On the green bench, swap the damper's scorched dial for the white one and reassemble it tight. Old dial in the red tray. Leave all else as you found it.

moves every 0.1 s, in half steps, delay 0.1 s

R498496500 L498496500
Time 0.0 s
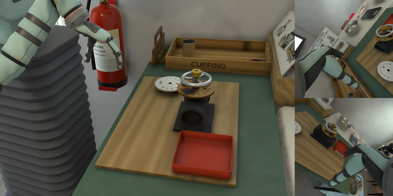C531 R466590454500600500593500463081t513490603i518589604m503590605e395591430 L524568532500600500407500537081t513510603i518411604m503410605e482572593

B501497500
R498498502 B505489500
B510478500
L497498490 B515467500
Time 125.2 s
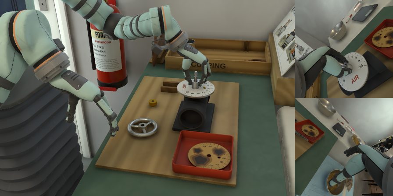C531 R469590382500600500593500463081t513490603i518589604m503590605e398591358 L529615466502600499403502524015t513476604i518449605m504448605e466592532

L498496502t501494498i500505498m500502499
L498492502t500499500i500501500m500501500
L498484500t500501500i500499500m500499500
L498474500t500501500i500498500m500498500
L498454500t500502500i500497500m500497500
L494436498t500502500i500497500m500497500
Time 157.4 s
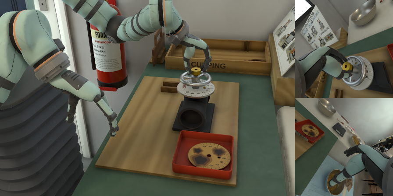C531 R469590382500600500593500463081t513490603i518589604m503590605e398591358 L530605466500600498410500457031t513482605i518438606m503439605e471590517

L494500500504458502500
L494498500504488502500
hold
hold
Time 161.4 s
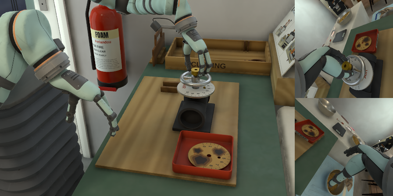C531 R469590382500600500593500463081t513490603i518589604m503590605e398591358 L529606466500600500430500571033t514483605i518438606m503438605e476574545

L500496500500400500500
L500496500502400500500e503536428
L500498500502398500500i500501500
L500498500502400500500
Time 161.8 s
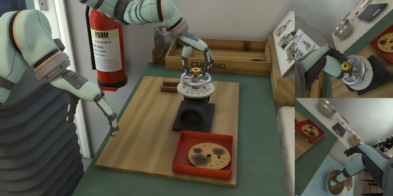C531 R469590382500600500593500463081t513490603i518589604m503590605e398591358 L530606466499600499400499503033t513483605i518438606m503438605e476580535

L500496500504412500500
L498496500504430500500
L496498500504460500500
hold
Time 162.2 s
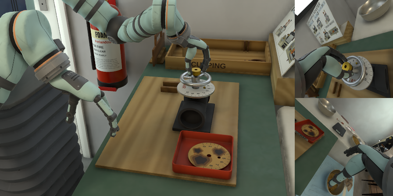C531 R469591382500600500593500463081t513490603i518589604m503590605e398591358 L530605466500600499416500446032t513483605i518439606m503438605e472589513

hold
hold
L498498502500500500500
hold
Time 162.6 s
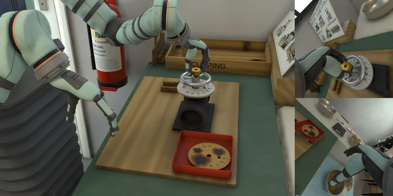C531 R469590382500600500593500463081t513490603i518589604m503590605e398591358 L530606466500600500417500444032t513483605i518439606m503438605e471590510

L498498502500502500500t499494500i500507500m500505500
L498498502500506500500
L498496502500518500500t500494500i500507500m500505500
L498496500500534500500t500499500i500505500m500505500
L498498502500558500500i500502499m500505500
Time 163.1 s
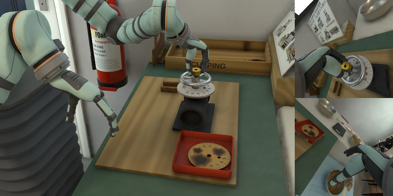C531 R469591382500600500593500463081t513490603i518589604m503590605e398591358 L530606466500600500414500449024t513480605i518444606m503443605e472589513

L496498502500582502500t500496499i500505499m500501500
L496498502500596502500t500490498i499507498m500500499
L496496500498600500500t500486496i499510497m501502498
L496496500498600500500i499510497
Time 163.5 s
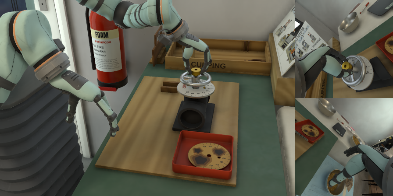C531 R469590382500600500593500463081t513490603i518589604m503590605e398591358 L530606466500600501400500505022t513479605i518445606m503444606e476581533

L496496502498600500500m500504499
L498496502498600502500
L498496502498600500500m500504499
L498496502498600500500e513484491
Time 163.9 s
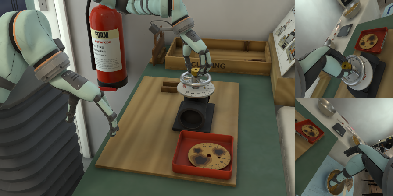C531 R469590382500600500593500463081t513490603i518589604m503590605e398591358 L529606466500600501431499573021t513478604i518445606m503444605e477573546

L500496502500600500500
L500496502500602500500
L500496502500602502500
L500496500500594502500
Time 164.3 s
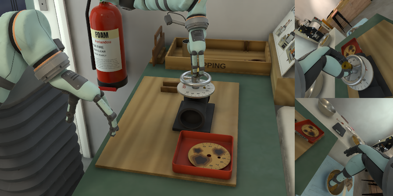C531 R469590382500600500593500463081t513490603i518589604m503590605e397591358 L529606466501600500501500600021t513478604i518445606m503444605e481569541

L500494500498582500500
L498494500500556500500
L498494500500526500500
hold
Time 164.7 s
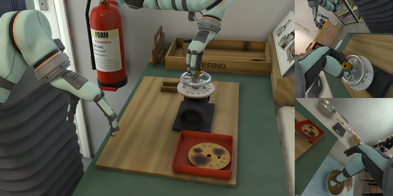C531 R469590382500600500593500463081t513490603i518589604m503590605e398591358 L529606467500600499557501582021t514478604i518445606m503444605e487564528

hold
L498496498502496500500t499491498i500508498m500503499
L498496498502490500500t500497500i500503500m500501500
L498496500500474500500t500501500i500499500m500499500
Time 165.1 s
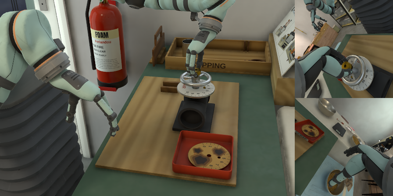C531 R469590382500600500593500463081t513490603i518589604m503590605e397591358 L529606467500600500558500582021t514479605i518445606m503444605e487564528

L498496500500454500500t500501500i499498500m500498500
L498496500500432500500t500501500i499498500m500498500e474526550
L498496500500412500500t500502500i500497500m500497500
L498498500500404498500t500504500i500494500m500496500
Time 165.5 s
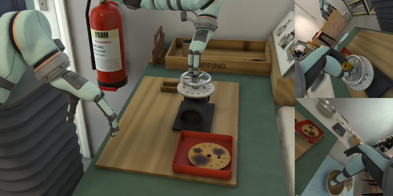C531 R469591382500600500593500463081t513490603i518589604m503590605e397591358 L529606466500600500527500596025t513480605i518443606m503442605e484567535

L498498498498402498500i500494499
L498496498498402500500t500501500i500497499e478510532
L498496498500404500500i500500499
L500498498500402500500
